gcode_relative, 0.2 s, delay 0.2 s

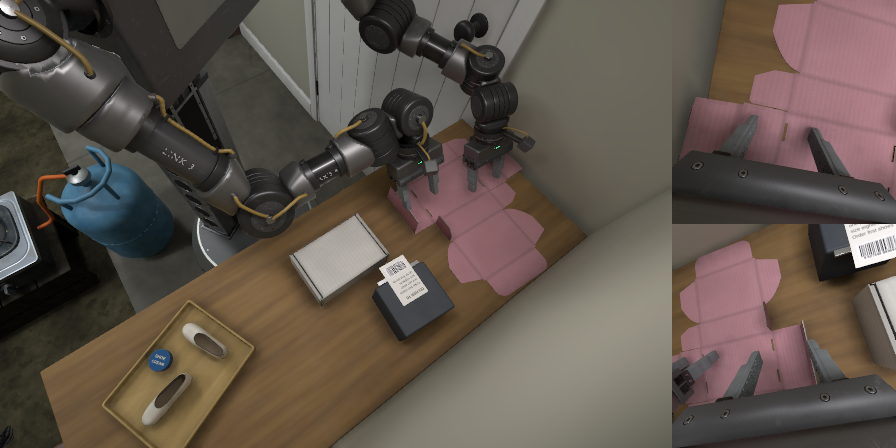R 557 -2 85, 42 -20 -89, -57 -82 -8, 63. L 693 153 17, 34 -24 -91, -57 -82 0, 70. Base. Camera 529 -434 767, -15 39 -91, 91 41 2

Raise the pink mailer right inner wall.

T1 G91 G1 X2.1 Y1.4 Z-1.3 A-0.2 B0.3 C-0.2 S70.4
T2 G91 G1 X0.0 Y0.0 Z0.0 A0.0 B0.0 C0.0 S70.1
